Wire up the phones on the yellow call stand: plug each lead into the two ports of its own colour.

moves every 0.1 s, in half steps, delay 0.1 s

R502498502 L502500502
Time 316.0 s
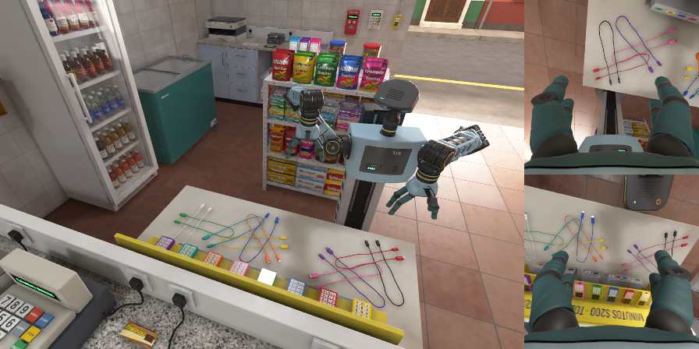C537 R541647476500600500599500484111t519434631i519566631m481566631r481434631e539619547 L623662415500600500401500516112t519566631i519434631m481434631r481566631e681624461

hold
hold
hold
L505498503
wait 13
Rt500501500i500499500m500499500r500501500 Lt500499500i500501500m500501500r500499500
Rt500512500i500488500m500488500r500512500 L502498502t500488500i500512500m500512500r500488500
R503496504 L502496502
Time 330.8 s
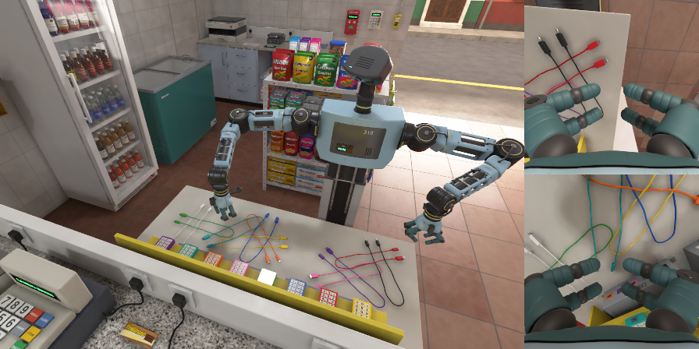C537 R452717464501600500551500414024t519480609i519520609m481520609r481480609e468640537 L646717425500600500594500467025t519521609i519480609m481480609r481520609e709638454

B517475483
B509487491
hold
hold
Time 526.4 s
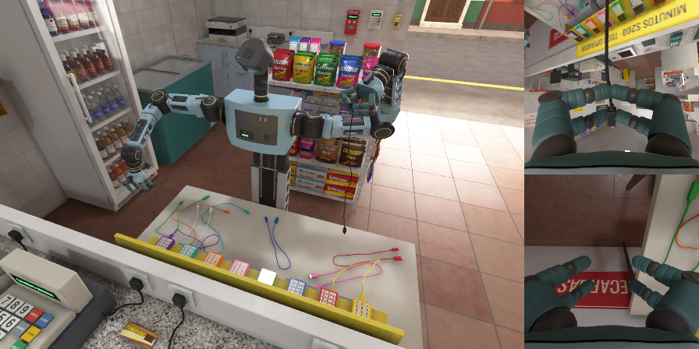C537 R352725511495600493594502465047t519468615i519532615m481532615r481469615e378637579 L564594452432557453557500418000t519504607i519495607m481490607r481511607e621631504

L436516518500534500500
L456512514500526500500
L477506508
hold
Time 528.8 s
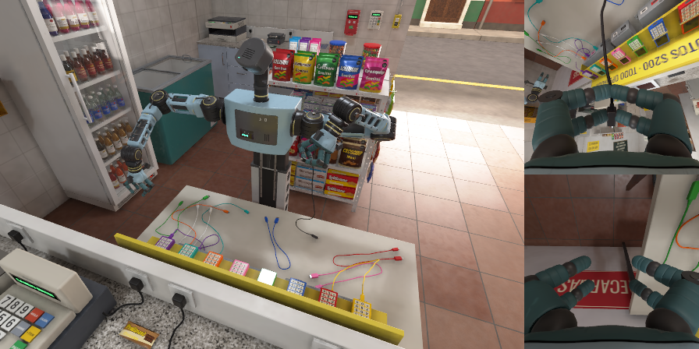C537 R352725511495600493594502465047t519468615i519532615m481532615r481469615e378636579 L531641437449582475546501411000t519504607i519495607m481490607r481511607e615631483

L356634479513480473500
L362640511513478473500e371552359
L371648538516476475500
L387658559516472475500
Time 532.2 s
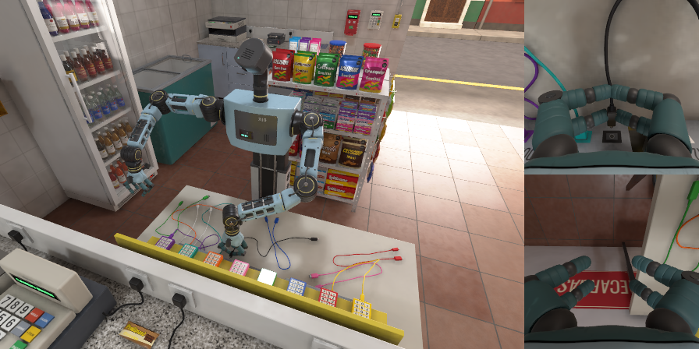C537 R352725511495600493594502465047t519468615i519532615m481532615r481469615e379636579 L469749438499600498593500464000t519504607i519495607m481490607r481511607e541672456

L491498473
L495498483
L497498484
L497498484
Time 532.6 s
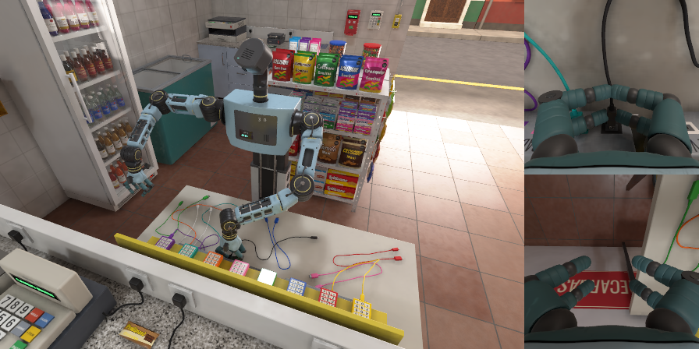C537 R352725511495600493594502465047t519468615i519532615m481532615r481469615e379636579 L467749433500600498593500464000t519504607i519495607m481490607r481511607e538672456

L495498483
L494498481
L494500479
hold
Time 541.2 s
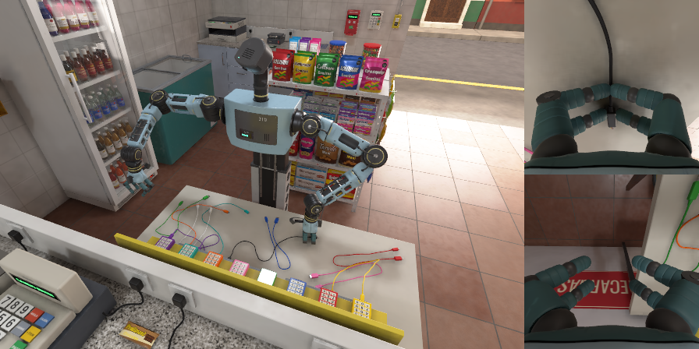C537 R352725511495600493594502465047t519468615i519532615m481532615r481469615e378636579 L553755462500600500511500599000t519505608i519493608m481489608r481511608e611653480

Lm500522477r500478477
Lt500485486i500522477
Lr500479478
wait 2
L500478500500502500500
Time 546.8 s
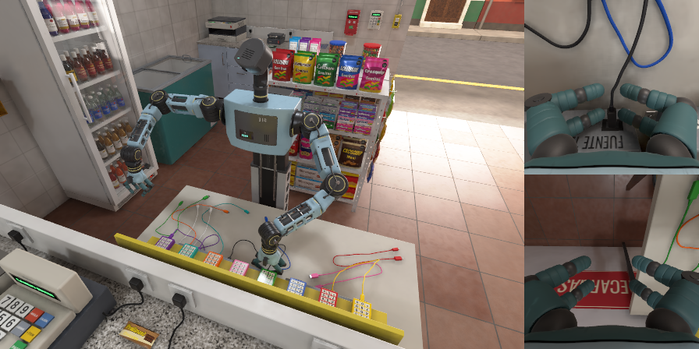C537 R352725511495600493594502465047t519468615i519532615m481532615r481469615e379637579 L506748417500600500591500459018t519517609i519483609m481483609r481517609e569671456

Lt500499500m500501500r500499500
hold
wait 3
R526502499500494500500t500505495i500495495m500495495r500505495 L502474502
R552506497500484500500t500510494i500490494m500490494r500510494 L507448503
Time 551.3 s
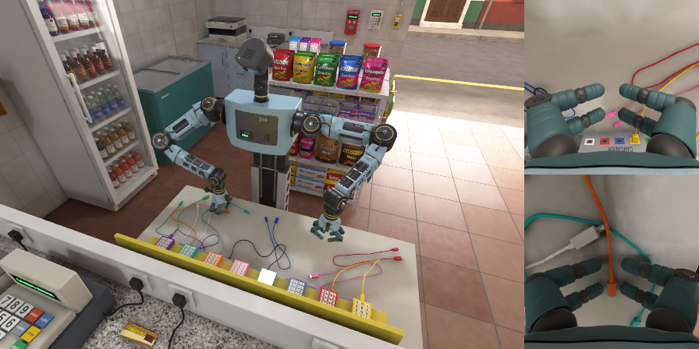C537 R449755508500600500546500589020t519482609i519518609m481518609r481482609e385668537 L566729441500600500591500459016t519516609i519484609m481484609r481516609e616635485

Rt500505500i500495500m500495500r500505500
hold
hold
Rt500504501i500496501m500496501r500504501
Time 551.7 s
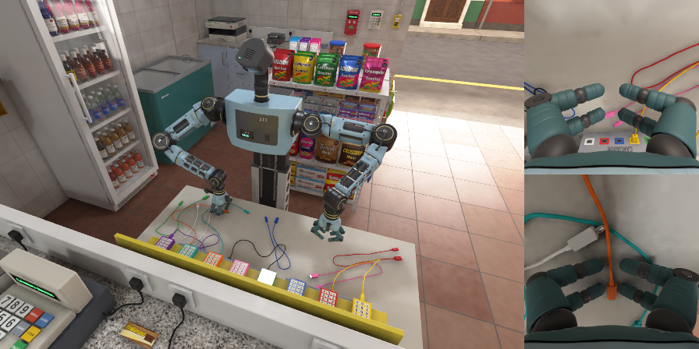C537 R449755507500600500546500589012t519486608i519515608m481514608r481486608e386668536 L567729442500600500591500459016t519516609i519484609m481484609r481516609e616635485

Rt500504501i500496501m500499501r500504501
R499508504m500502501r500499501
Rt500504501i500496501m500502501r500498501
Rt500504501i500496501
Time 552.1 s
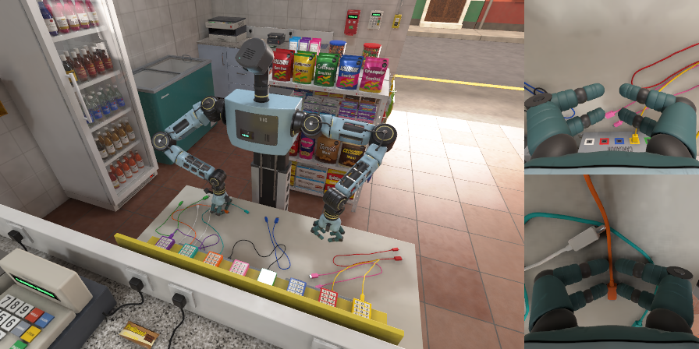C537 R449755507500600500546500589003t519490608i519510608m481514608r481487608e386668537 L567729441500600500591500459016t519516609i519484609m481484609r481516609e616635485

Rt500504501
Rt500504501i500496501
Rt500504501
Rt500499501i500500501
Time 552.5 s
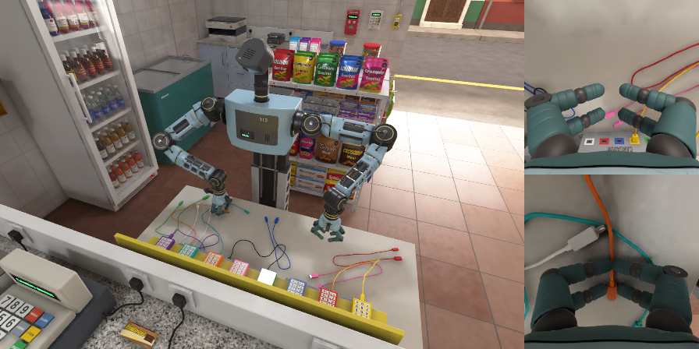C537 R449755507500600500546500589000t519494609i519508609m481514608r481486608e386668536 L567729441500600500591500459016t519516609i519484609m481484609r481516609e616635485

Rt500505495i500491493m500490494r500510494
Rt500511490i500482484m500481485r500519485
Rt500515485i500478476m500477477r500523477
Rm500479479r500521479
Rt500514487i500479478
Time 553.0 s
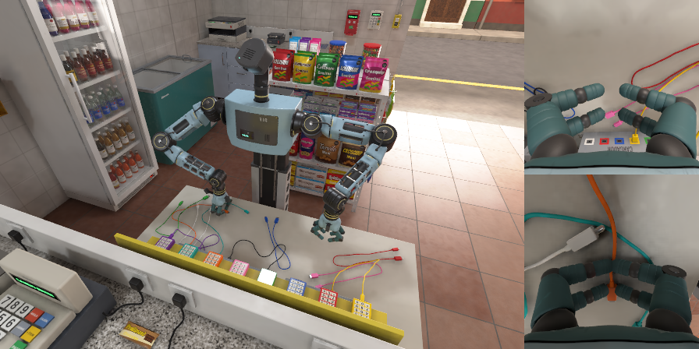C537 R449756508500600500546500589000t519495606i519506606m481511606r481489606e386668536 L567729441500600500591500459016t519516609i519484609m481484609r481516609e616635485

Rm500480480r500520480
Ri500480479
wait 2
R504478499
R513450496500502500500
R543422480500508500500
R575410466500518500500
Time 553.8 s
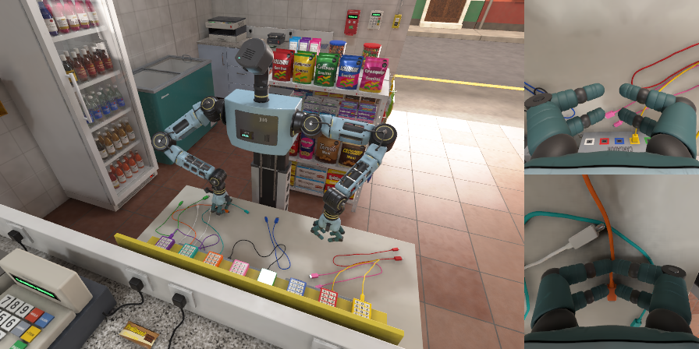C537 R450751507500600500546500589000t519495606i519506606m481511606r481489606e385667535 L566729441500600500591500459016t519516609i519484609m481484609r481516609e616635485

R607410450500530500500
R627412440500540500500
R632410431500548500500
R629402428500556500500
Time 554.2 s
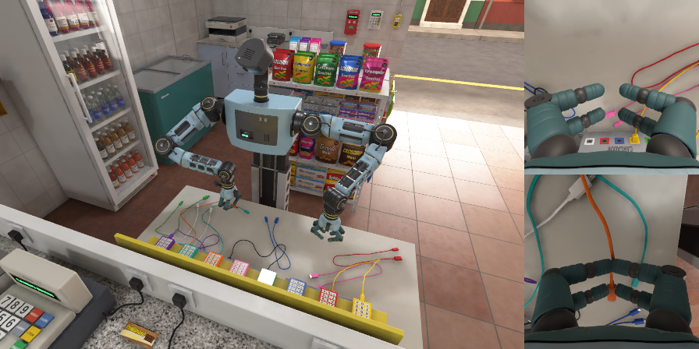C537 R464739500500600500558500582000t519495606i519506606m481511606r481489606e393670524 L567729441500600500591500459016t519516609i519484609m481484609r481516609e616635485

R617392426498560500500
R604382424498564498500e606488410
R594372422498568498500e595448406
R583370418500570498500e582404402
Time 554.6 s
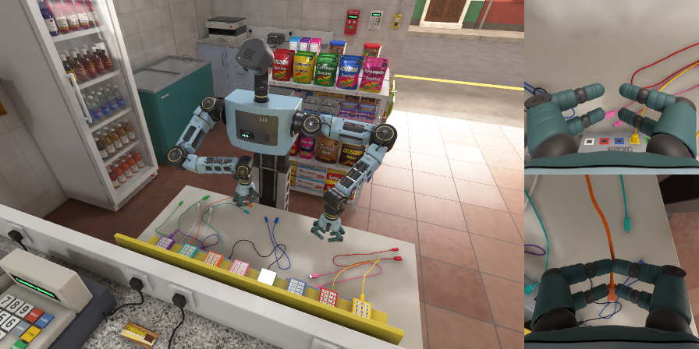C537 R485719486499600500584501555000t519495606i519506606m481511606r481489606e414671504 L567729441500600500591500459016t519516609i519484609m481484609r481516609e616635485

R562376403500570498500e568390415
R535394390498570498500e549394436
R485440383498570498500e512422467
R440490385498568498500e482458493
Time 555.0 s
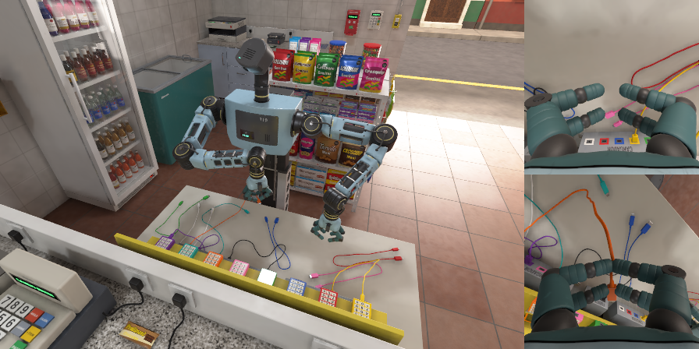C537 R495700469499600500598500518000t519496606i519506606m481511606r481489606e423654492 L567729441500600500591500459016t519516609i519484609m481484609r481516609e616635485

R402538396498564498500
R383568405498558500500
R378586412498552500500
R383594414498544500500
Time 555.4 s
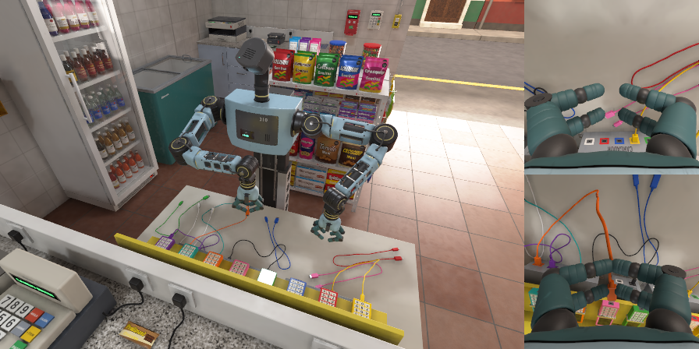C537 R481705452500600500598500482000t519496606i519506606m481511606r481489606e417655495 L566729441500600500591500459016t519516609i519484609m481484609r481516609e616634485

R393598414498532500500
R408596417498520500500
R431582431
R452564450496504503500
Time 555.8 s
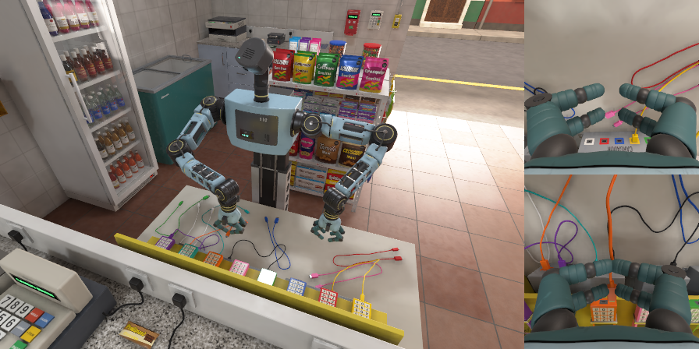C537 R465720437501600501594500465000t519495606i519506606m481511606r481489606e417659496 L567729441500600500591500459016t519516609i519484609m481484609r481516609e616634485

R474540470
R485524486
hold
hold
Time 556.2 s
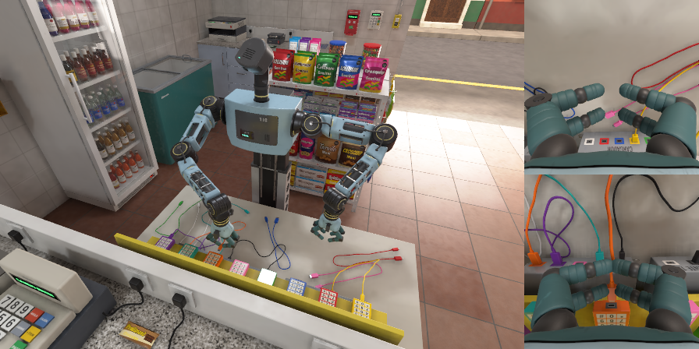C537 R461727432500600500593500463000t519495606i519506606m481511606r481489606e420660496 L567729441500600500591500459016t519516609i519484609m481484609r481516609e616634485

hold
R498500502
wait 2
R498500498
R497500494
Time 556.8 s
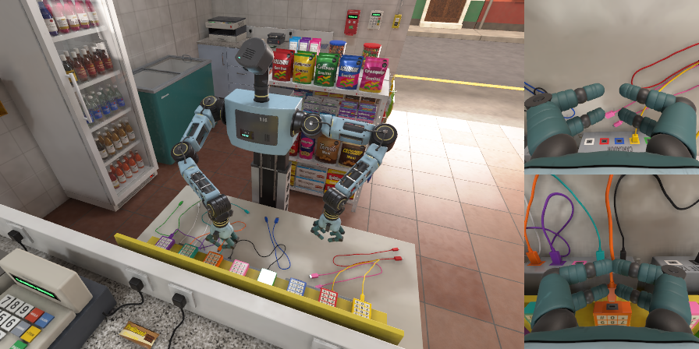C537 R461727432499600500593500464000t519495606i519506606m481511606r481489606e420660496 L567729441500600500591500459016t519516609i519484609m481484609r481516609e616634485

R496500491
R494498489
R494498489
R494498489
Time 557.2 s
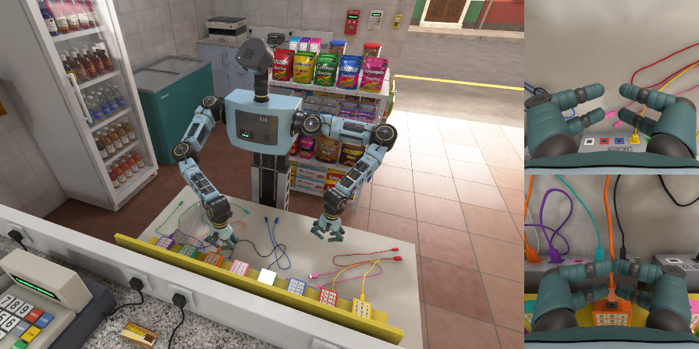C537 R460727430499600500593500464000t519495606i519506606m481511606r481489606e421660495 L567729441500600500591500459016t519516609i519484609m481484609r481516609e616634485

R494500489
R492500489
R491500485
R491500483
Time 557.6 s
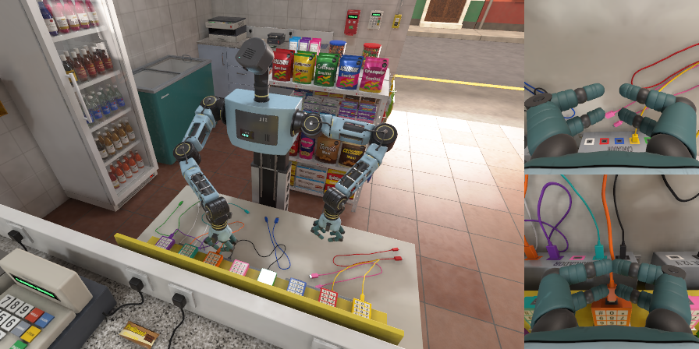C537 R459727428499600500593500464000t519495606i519506606m481511606r481489606e423660494 L567729442499600500591500459016t519516609i519484609m481484609r481516609e616634485

R491500483
hold
hold
hold
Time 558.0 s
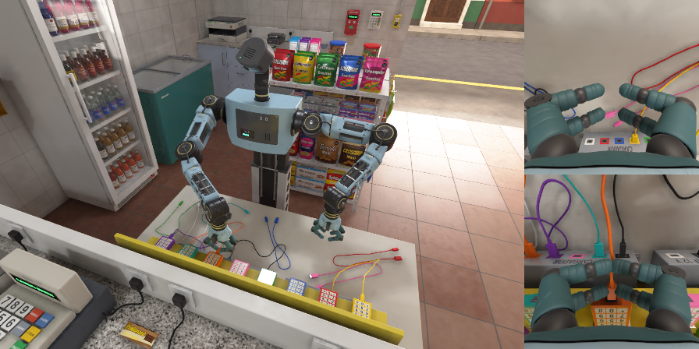C537 R459727428499600499593500464000t519496606i519506606m481511606r481489606e424659494 L567729442499600499591500459016t519516609i519484609m481484609r481516609e616635485

hold
R493504497500498498500
R499504504498498498500
R496502503
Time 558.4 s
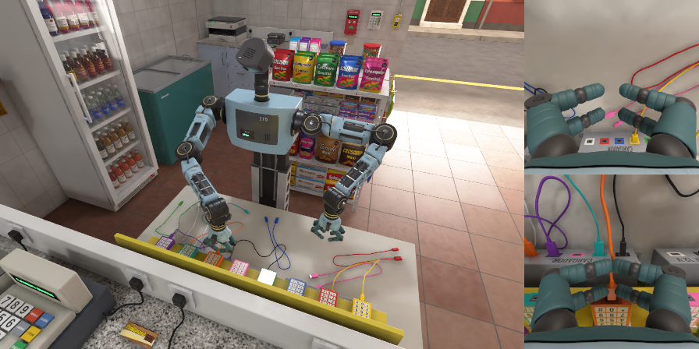C537 R459727427499600498593500464000t519495606i519506606m481511606r481489606e423660494 L567729442499600500591500459016t519516609i519484609m481484609r481516609e616635485

R496502499
R495500495
R494500491
R492500487
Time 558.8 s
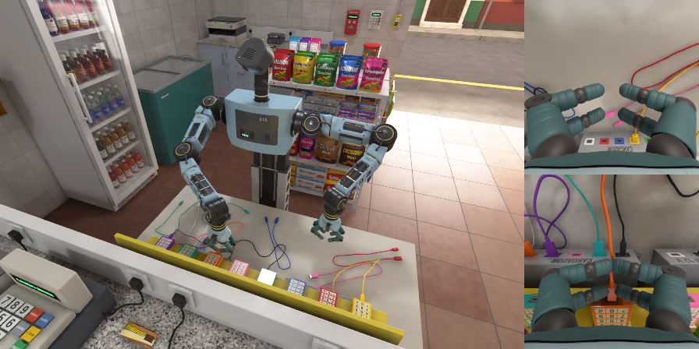C537 R459728427500600497594499465000t519495606i519506606m481511606r481489606e422660495 L567729441500600500591500459016t519516609i519484609m481484609r481516609e616635485

R491500485
hold
hold
hold
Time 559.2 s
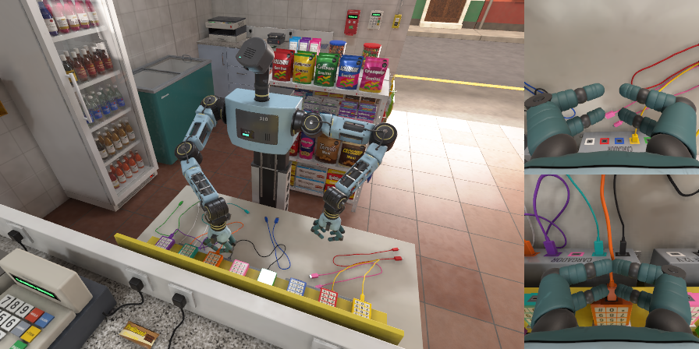C537 R459728427500600497594499465000t519495606i519506606m481511606r481489606e423660494 L567729442499600499591500459016t519516609i519484609m481484609r481516609e616635485

hold
R495500497
R499500504m500480481
R499500506t500508492i500485486m500484487r500516487
Rt500497499i500499497m500495497r500505497
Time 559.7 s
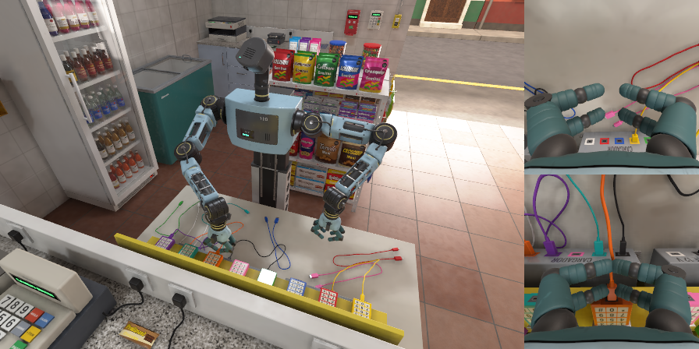C537 R459728427499600497594499465000t519495606i519506606m481511606r481489606e422660495 L567729442499600500591500459016t519516609i519484609m481484609r481516609e616635485

Rt500489502i500509502m500504502r500495502
Rt500488503i500512503m500506503r500494503
Rt500489503i500512503m500506503r500494503
Rt500496501i500506502
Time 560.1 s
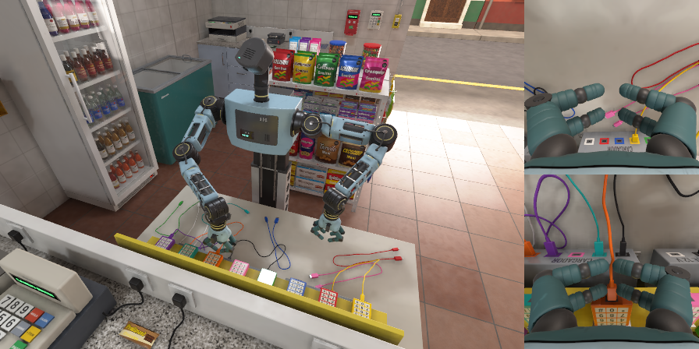C537 R459728427500600498594499465012t519485609i519513608m481515608r481485608e422660495 L567729441500600500591500459016t519516609i519484609m481484609r481516609e616634485

Rm500501501r500499501
Rt500501500
Ri500499500m500499500r500501500
hold
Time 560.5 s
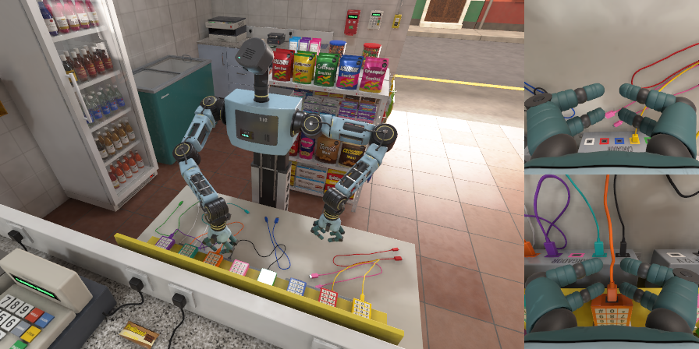C537 R459728427500600498593499465017t519483609i519517609m481517610r481483610e422660495 L567729441500600500591500459016t519516609i519484609m481484609r481516609e616634485

hold
R497474505t500499500i500501500m500501500r500499500
R494450511500502500500
R478428536500522500500
R459426566500546500500
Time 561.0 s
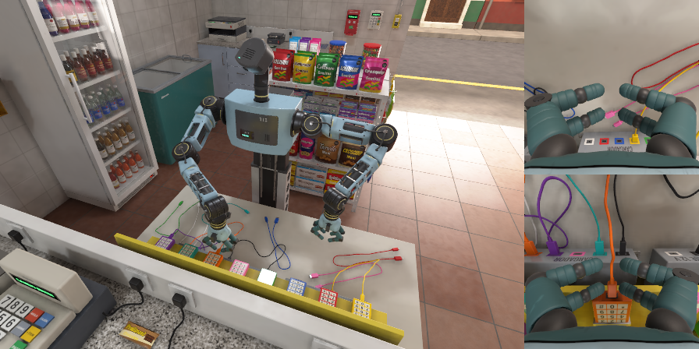C537 R458723428500600498593499464018t519482609i519517609m481517610r481483610e418658495 L567729441499600500591500459016t519516609i519484609m481484609r481516609e616634485

R437442599500574500500
R420466620502596500500
R413486628502610500500
R413496626504618499500e404514599
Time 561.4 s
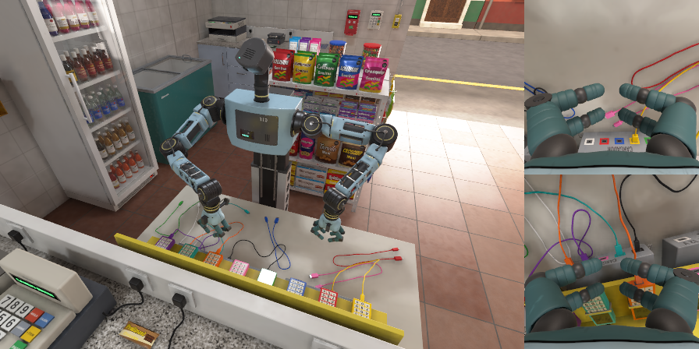C537 R449715443499600497571499430019t519482609i519518609m481518610r481482610e400660507 L567729441499600500591500459016t519516609i519484609m481484609r481516609e616634485

R414500619504620499500e415508601
R415500613504622499500
R414500609504622499500
R412502607502622500500
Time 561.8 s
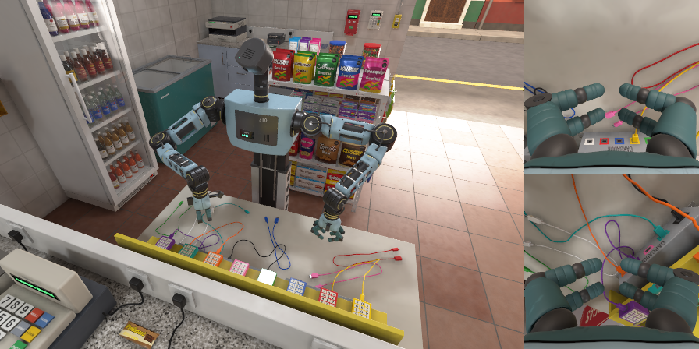C537 R435714461499600499513499401019t519482609i519518609m481518610r481482610e387661524 L567729441499600500591500459016t519516609i519484609m481484609r481516609e616635485

R410506610502622498500
R411512612502622498500
R423536616502622498500
R442562618502620500500
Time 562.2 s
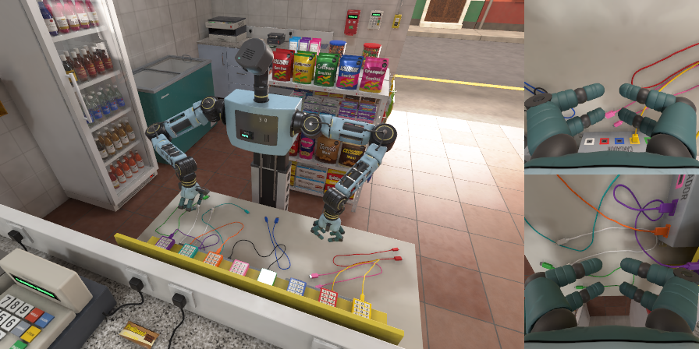C537 R421715479500600500447499415019t519482609i519518609m481518610r481482610e379658546 L567729441499600500591500459016t519516609i519484609m481484609r481516609e616635485

R472596613502616500500
R495618605502612500500
R513628593500596500500e505508548
R519622584500574500500
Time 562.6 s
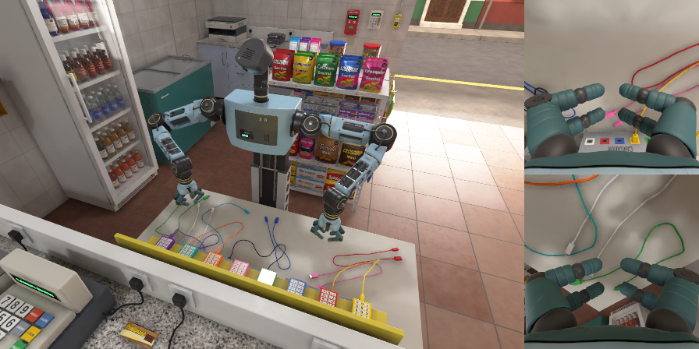C537 R416731496500600500406500465019t519482609i519518609m481518610r481482610e378657560 L566729442500600500591500459016t519516609i519484609m481484609r481516609e616635485

R518598568500546500500
R518570552
R512542532
R507522517
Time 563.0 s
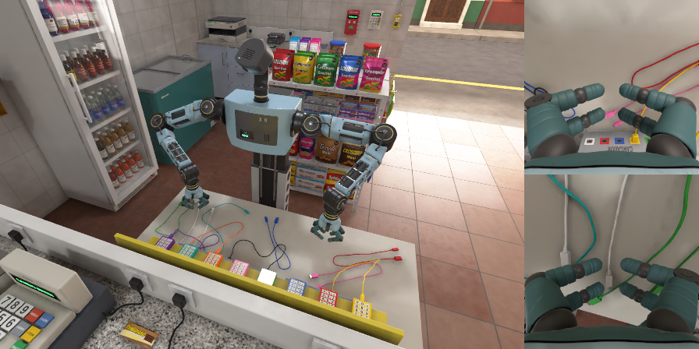C537 R419747507500600501400500491019t519482609i519518609m481518610r481482610e379659563 L566729441500600500591500459016t519516609i519484609m481484609r481516609e616635485

hold
hold
R500500502
hold
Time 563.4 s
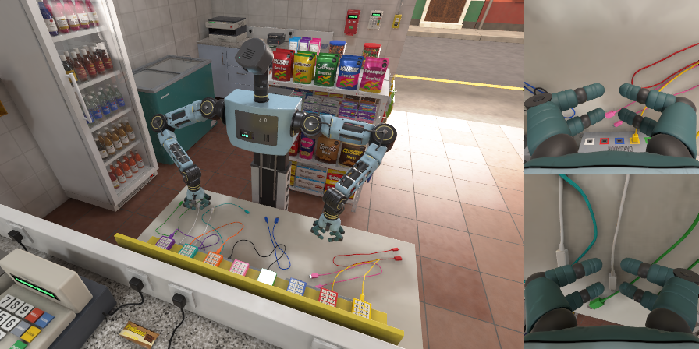C537 R420748508500600501400500491019t519482609i519518609m481518610r481482610e379659563 L566729441500600500591500459016t519516609i519484609m481484609r481516609e616635485

hold
R499510506498502500500
R497520509
R496530509
R497534507
R499532504
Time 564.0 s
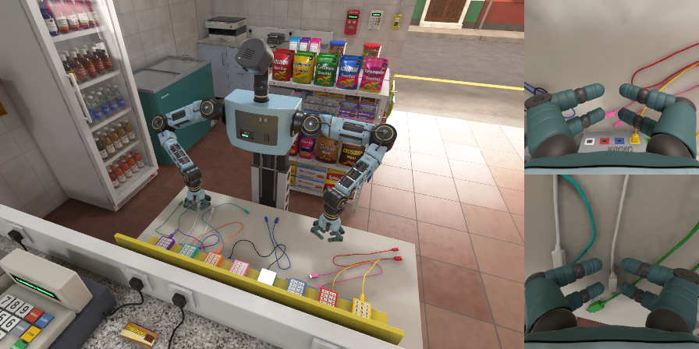C537 R419751509500600500400500492019t519482609i519518609m481518610r481482610e379660563 L567729441500600500591500459016t519516609i519484609m481484609r481516609e616635485

R501524504500502500500
R500514502
R498508502
Rt500505500i500495500m500495500r500505500
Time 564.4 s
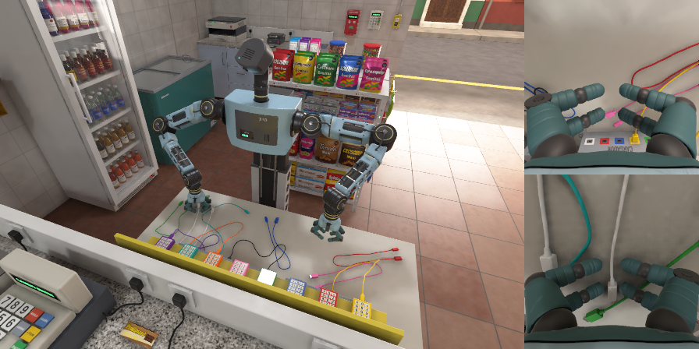C537 R419755509500600500400500492019t519482609i519518609m481518609r481483609e380662563 L567729442500600500591500459016t519516609i519484609m481484609r481516609e616635485

hold
hold
Rt500504501i500496501m500496501r500504501
Rt500504501i500496501m500501501r500499501
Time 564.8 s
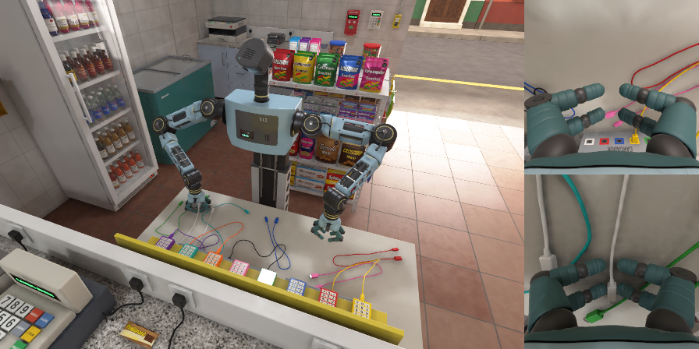C537 R419755509500600500400500493009t519487608i519513608m481513608r481487608e380662563 L567729441500600500591500459016t519516609i519484609m481484609r481516609e616635485

Rt500504501i500496501
Rt500504501i500496501
Rt500504501i500496501
Rt500504501i500496501
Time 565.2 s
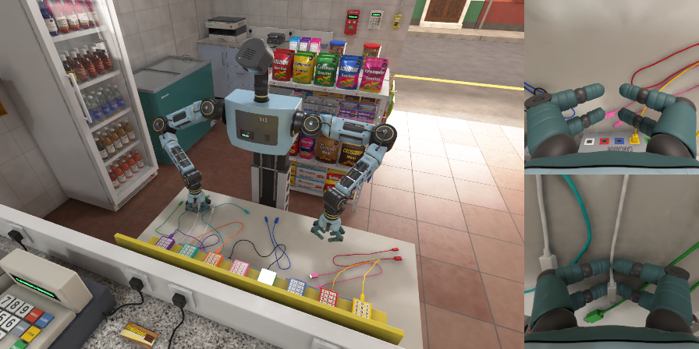C537 R419755509500600500400500493000t519493608i519508608m481513608r481487608e380662563 L567729442500600500591500459016t519516609i519484609m481484609r481516609e616635485

Rt500504501i500496501
Rt500505500i500495500
Rt500503498i500495497m500496498r500504498
Rt500509492i500485488m500485489r500515489
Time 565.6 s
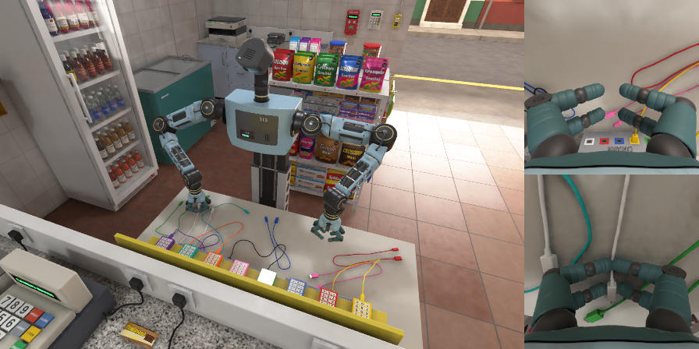C537 R419755509500600499400500493000t519495610i519508610m481514609r481486609e380662563 L567729442499600500591500459016t519516609i519484609m481484609r481516609e616635485

Rt500514485i500478477m500478479r500522479
Rt500516484i500477474m500478477r500522477
Rt500515485i500478476m500479478
Rm500479479
Rr500521479
hold
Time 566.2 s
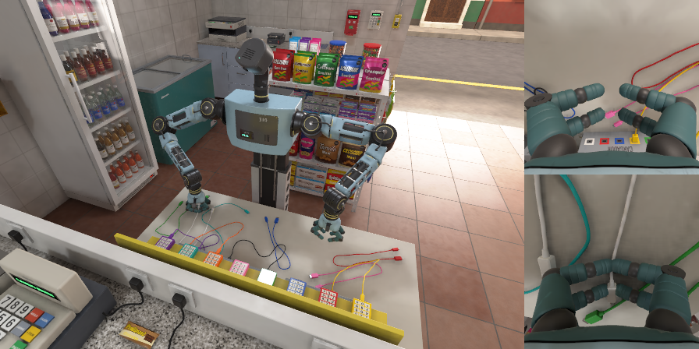C537 R419755509500600500400500493000t519496607i519506607m481511607r481490607e380662563 L567729441500600500591500459016t519516609i519484609m481484609r481516609e616635485

hold
R498476500
R493444495
R482406481500492500500
R474382468502480502500
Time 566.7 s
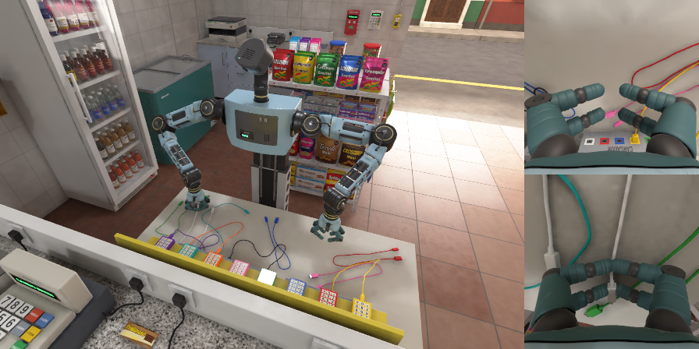C537 R418749508500600500400500492000t519496607i519506608m481511607r481490607e379659564 L566729441500600500591500459016t519516609i519484609m481484609r481516609e616635485

R466366459506468501500
R463360454509458503500
R461358452511452502500
R461356454511448504500
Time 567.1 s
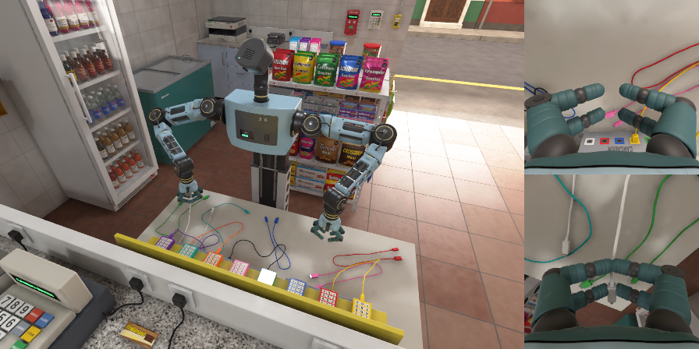C537 R412727501499600503404500472000t519496607i519506608m481511607r481490607e377651563 L566729441500600500591500459016t519516609i519484609m481484609r481516609e616635485

R462354460513444506500
R467352465513440506500
R472350470514434508500e494478454
R479346475514430510500
